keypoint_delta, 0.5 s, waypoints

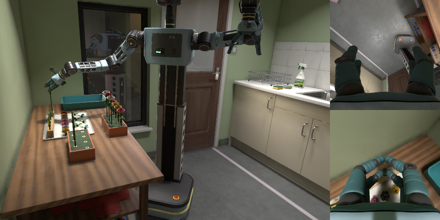R -793 332 1533, -76 64 5, 8 1 100, 0, tips 19 -8 131, 19 6 131, -19 10 131, -19 -11 131. L 367 30 1078, 0 100 0, -96 0 26, 112, tips 19 66 131, 19 -66 131, -19 -66 131, -19 66 131. Base. Camera 578, 1 29 96, 100 -3 0

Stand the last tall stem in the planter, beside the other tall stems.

R629476396523498412504498408t500501500i500498499m500497499r500503499 L501500499500501501500501501 B500500500
